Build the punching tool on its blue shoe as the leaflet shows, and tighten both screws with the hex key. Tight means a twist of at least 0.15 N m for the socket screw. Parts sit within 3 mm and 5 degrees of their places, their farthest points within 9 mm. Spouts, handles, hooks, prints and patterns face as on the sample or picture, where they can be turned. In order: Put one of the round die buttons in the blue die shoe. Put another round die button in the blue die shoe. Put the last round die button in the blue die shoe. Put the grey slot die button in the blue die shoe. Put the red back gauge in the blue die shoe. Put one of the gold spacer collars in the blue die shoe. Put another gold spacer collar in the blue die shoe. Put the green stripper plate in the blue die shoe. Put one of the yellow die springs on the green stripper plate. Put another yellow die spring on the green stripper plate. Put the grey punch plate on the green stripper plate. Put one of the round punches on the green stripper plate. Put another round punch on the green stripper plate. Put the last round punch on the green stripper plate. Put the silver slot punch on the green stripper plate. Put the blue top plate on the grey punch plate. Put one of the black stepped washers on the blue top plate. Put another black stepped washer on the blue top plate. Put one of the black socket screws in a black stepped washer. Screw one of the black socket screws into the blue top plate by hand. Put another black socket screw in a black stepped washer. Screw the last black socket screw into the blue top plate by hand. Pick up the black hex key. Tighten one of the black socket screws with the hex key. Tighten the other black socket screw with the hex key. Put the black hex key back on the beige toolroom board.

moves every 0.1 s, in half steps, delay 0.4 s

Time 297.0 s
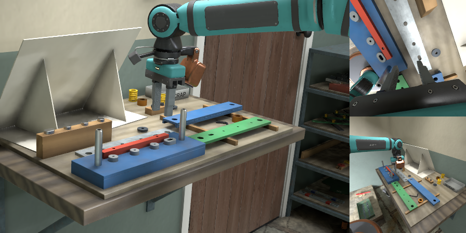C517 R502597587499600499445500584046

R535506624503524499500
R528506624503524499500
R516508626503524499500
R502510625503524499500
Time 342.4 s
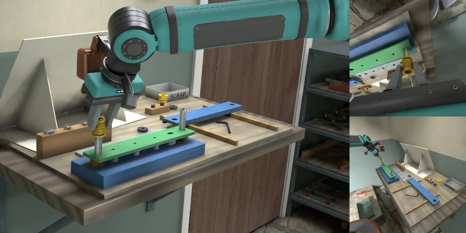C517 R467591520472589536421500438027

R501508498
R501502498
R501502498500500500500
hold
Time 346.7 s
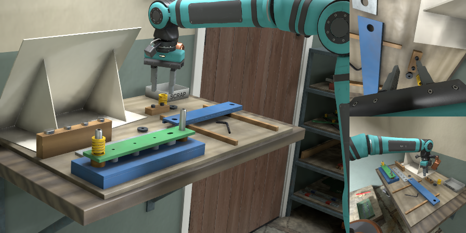C517 R499600648501600507405499531042

R505504538498508501500
R503500514500504500500
hold
hold
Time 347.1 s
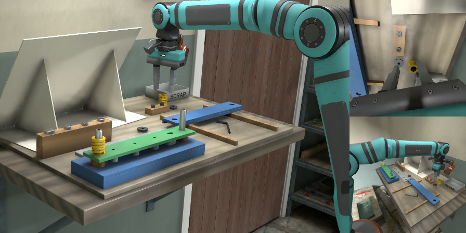C517 R500604668500600501410500544042

hold
R502510499
R499522498
R499532498
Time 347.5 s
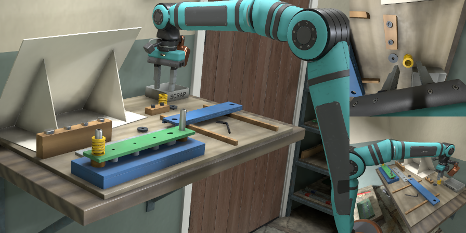C517 R500604671500600500412500547042

R499532498
R502530499
R502524499
R504512498
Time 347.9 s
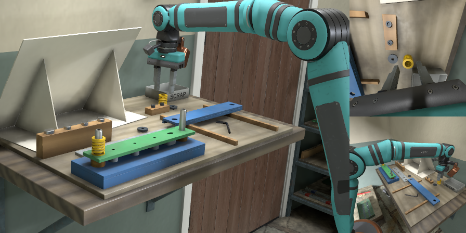C517 R500607671500600500412500547042

R504504498
hold
R502498499500500500460
R502496499500500500460
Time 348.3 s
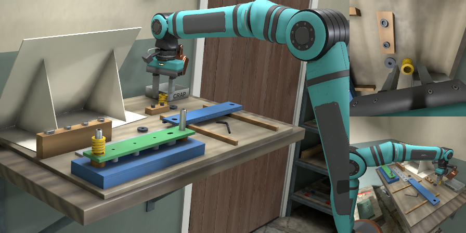C517 R499613671500600500412500547042

R502496499500500500469
hold
hold
hold
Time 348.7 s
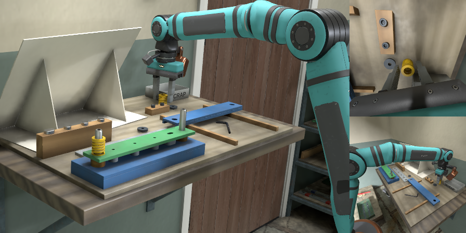C517 R499614671500600500412500547027

R502482499
R503464496
R506438481
R508424460
R512424428501504502500
R515440404
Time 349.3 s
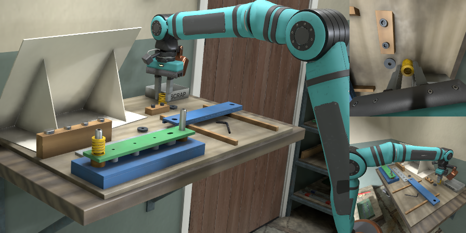C517 R499611671500600500412500547027

R517452389498506501500
R518458383497506499500
R517460383
R517460382500504500500
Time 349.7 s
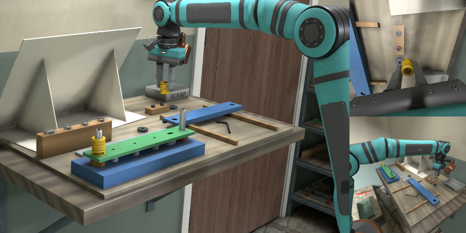C517 R501599660500600501412499548027

R517460383500506500500
R518460382500506500500
R518462384498506501500
R517460383498506501500
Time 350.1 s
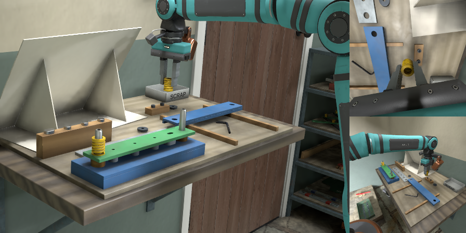C517 R504592639500600500414500551027

R518460382
R516460382500504500500
R518460382500506500500
R518460382
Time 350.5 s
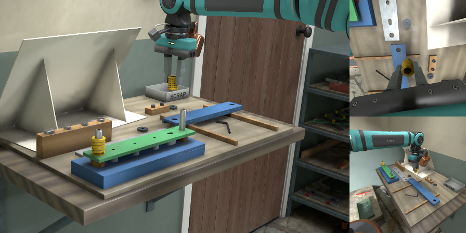C517 R507585617500600501416500554027

R517460384497506499500
R516464384
R516472388498506501500
R515484401
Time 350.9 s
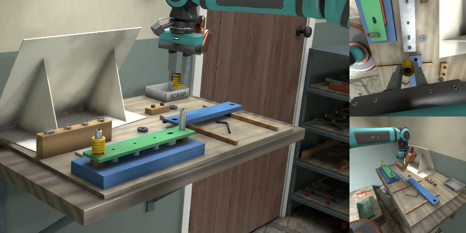C517 R509578595500600501418499557027

R511502430
R506514461
R504516485499502498500
hold
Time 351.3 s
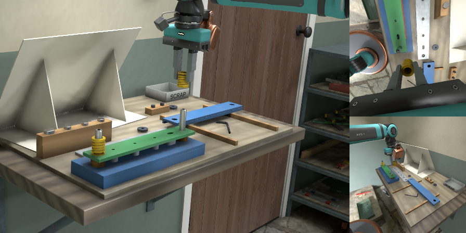C517 R512573575500600501420499560027

R503498498
hold
hold
hold
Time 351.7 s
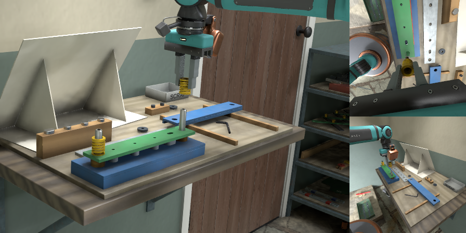C517 R513576570500600500420500561027

R503514500
R503532500
R503546500
R502548499
R502540499
R502534499
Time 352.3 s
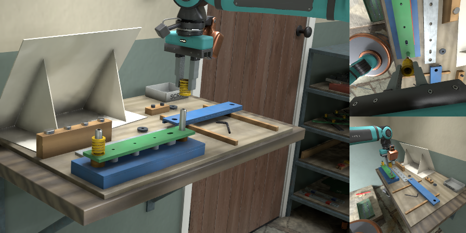C517 R513579570500600500420500561027

R503540500
R503556500
R502558499
R502548499
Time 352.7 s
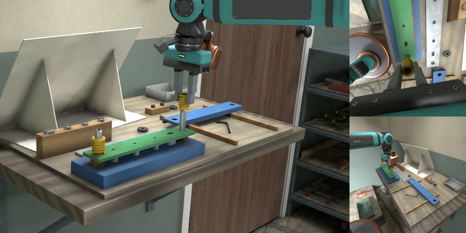C517 R513587570500600500420500561027

R503532498
R502520499
hold
R503502500
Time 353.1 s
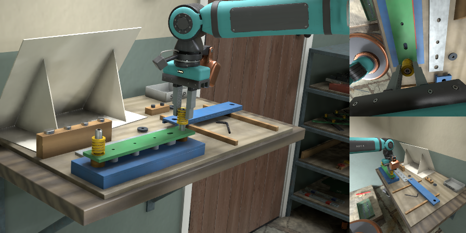C517 R513597570501600500420500561027

hold
hold
R502502499498500501510
hold
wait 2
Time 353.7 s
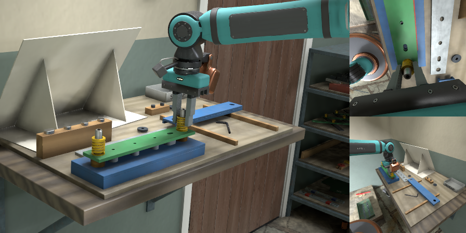C517 R513600570500600500420500561027

R504488499
R504474499
R503446500
R502416499
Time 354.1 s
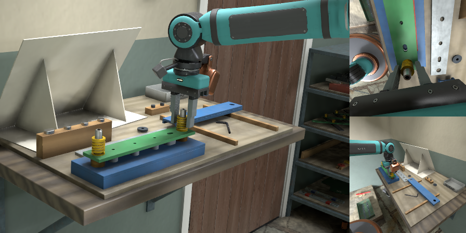C517 R512600570500600499420500561037

R497400500
R492406499
R471440505500502500500
R440486511500506500500
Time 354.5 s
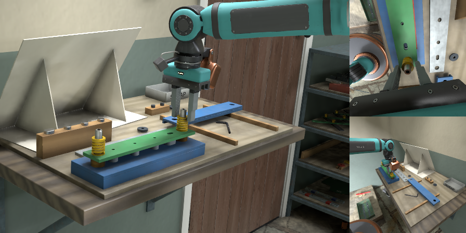C517 R513592570500600499420500561037

R413526514500508500528
R398550517500510500500
R400554514500510500500
R405552514501510502500
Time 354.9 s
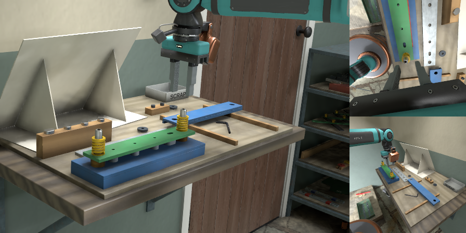C517 R507580571500600500421500562037

R424542513501508502500
R447530510501506501500
R472516504
R489504500
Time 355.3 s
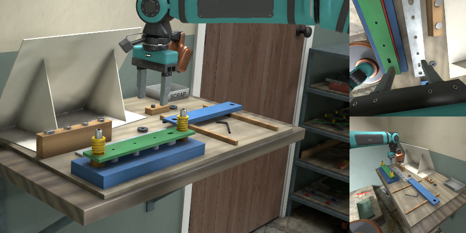C517 R489590574500600500425500567065

hold
R501496499
hold
hold
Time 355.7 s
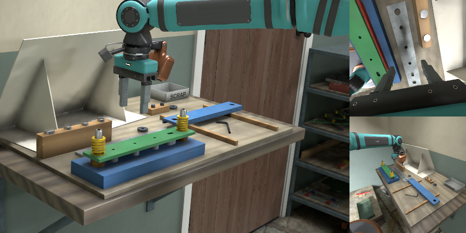C517 R481594575500600500427500569065

R503512500
R504528499
R503556497
R503576497
R503586497
R501582499
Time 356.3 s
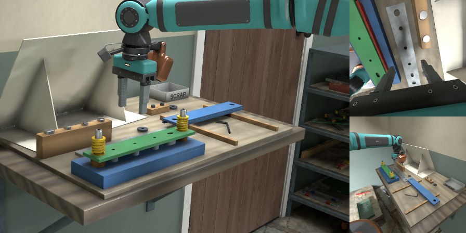C517 R481596575500600500427500569065

R501560499
R501540499
R504518499
R504506499
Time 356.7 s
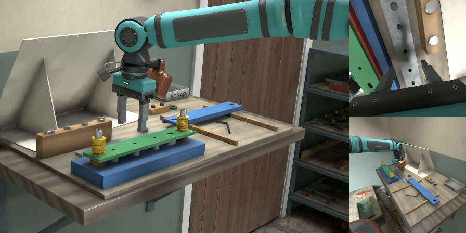C517 R481610575500600500427500569065

hold
R501496499500500500460
R501496499500500500460
R501496499500500500460
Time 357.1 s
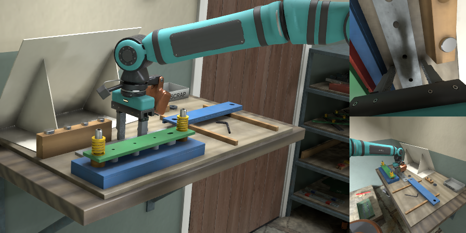C517 R481617575500600500427500569065

R501496499500500500490
R503496500500500500490
R503496500500500500490
hold
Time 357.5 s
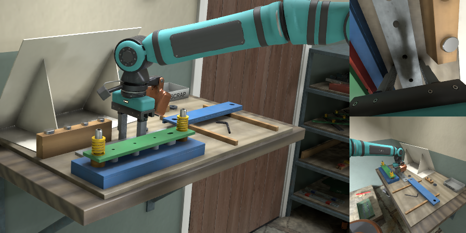C517 R481617575500600500427500569056

hold
hold
R501496499
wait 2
R501482499
R501464499
R501430499
R503402497
R497378489
R492374477
R487378463
R483386453
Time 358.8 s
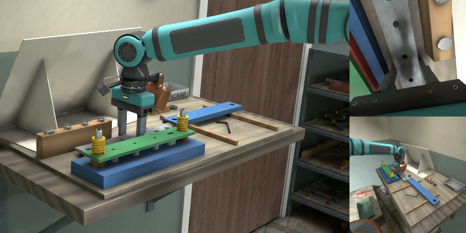C517 R481611575500600500427500569056

R480390450
R480396450499498501500
R484412457
R488436464
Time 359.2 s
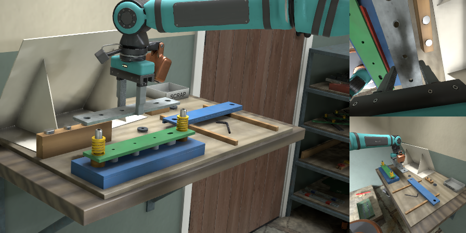C517 R479589571500600500427500569056

R492478477
R495518486
R500552494
R503564497
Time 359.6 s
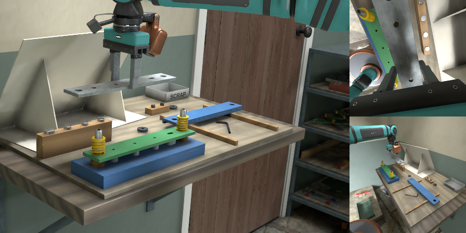C517 R475573562500600500427500568056

R504554499
R504536499
R504514499
hold
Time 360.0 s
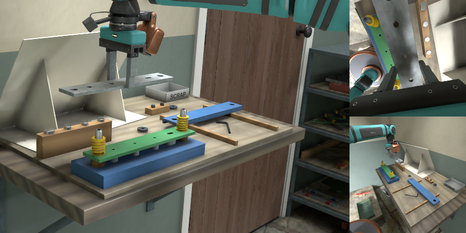C517 R474578560500600500427500568056

hold
hold
R501490499
hold
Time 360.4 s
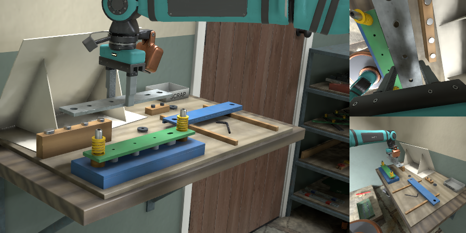C517 R474586560500600500427500568056

hold
R512492492
R523492481
R542492463
R557494450
R564496443
R561496445
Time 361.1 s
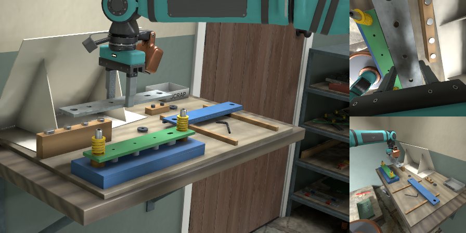C517 R475586559500600500427500568056

R548498458
R531500471500498500500
R516500485
R506500495
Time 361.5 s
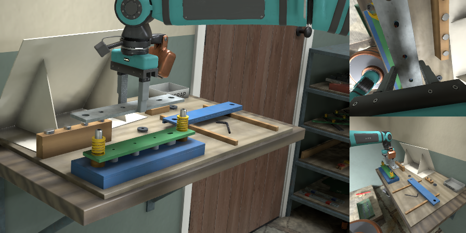C517 R485587550500600500427500568056

R504498499
R503496500
R503496500
R501498499
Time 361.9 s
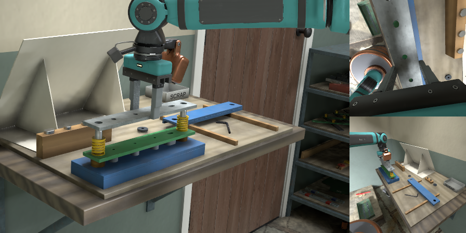C517 R490588545500600500426500568056

R501498499
R503500497
R504502499
R503506500
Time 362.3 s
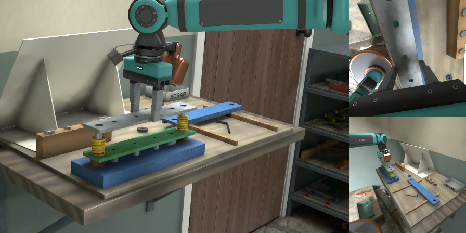C517 R490589545500600500426500568056

R503510500
R501512499
R501508499
hold
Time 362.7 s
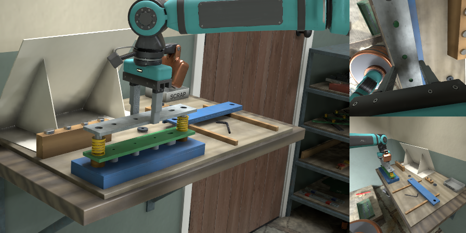C517 R490591545500600500426500568056

hold
R503500500501500501510
R503500500501500501508
hold
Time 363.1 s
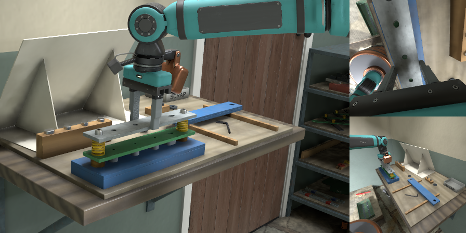C517 R490594545500600500426500568056

hold
R503496497
R503480497
R501462499
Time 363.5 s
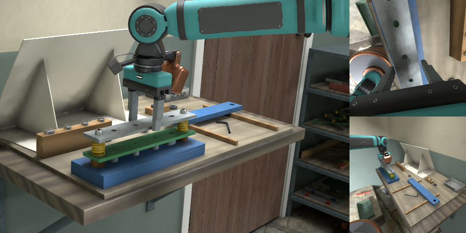C517 R490594545499600500426499568064

R491442502499500499500
R476434506
R441456516
R408486525500500500468
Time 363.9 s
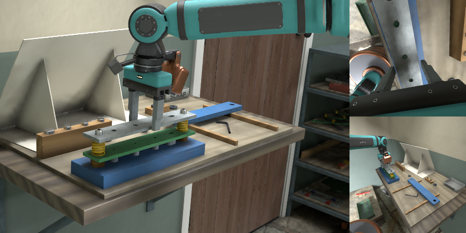C517 R490593545499600501426499568064

R387512531
R381524533
R381526533
R383528532
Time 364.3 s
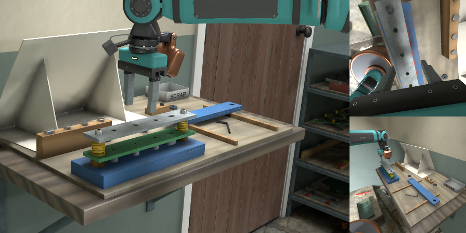C517 R483583547500600500426500568063

R391534529
R407540526
R438540516
R469534507
